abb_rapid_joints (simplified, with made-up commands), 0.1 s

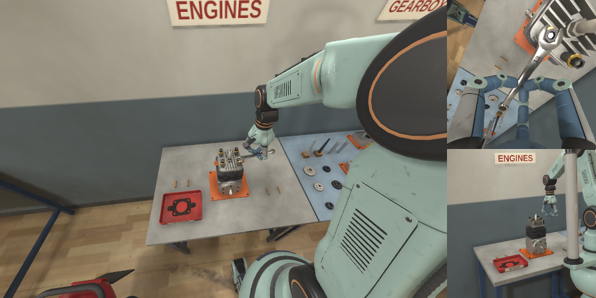R joints -1 10 111 0 55 -6, 407 8 256, -6 -1 -100, 99 13 -6, 8, tips 0 -15 135, 7 8 134, -6 8 134. Torso joints 296. Base. Head -8 50. Camera 48 199 744, 64 -9 -77, -14 -99 0
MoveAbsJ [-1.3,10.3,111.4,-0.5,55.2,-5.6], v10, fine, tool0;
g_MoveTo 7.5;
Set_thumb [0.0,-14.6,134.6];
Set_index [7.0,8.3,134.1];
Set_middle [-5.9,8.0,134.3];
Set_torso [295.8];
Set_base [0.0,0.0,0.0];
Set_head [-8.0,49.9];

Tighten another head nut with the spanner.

MoveAbsJ [-0.9,9.1,112.9,0.0,55.3,-1.3], v80, fine, tool0;
g_MoveTo 0.0;
Set_thumb [0.0,-7.0,129.7];
Set_index [1.0,0.7,127.9];
Set_middle [0.2,0.4,128.2];
Set_base [-0.1,0.0,0.0];
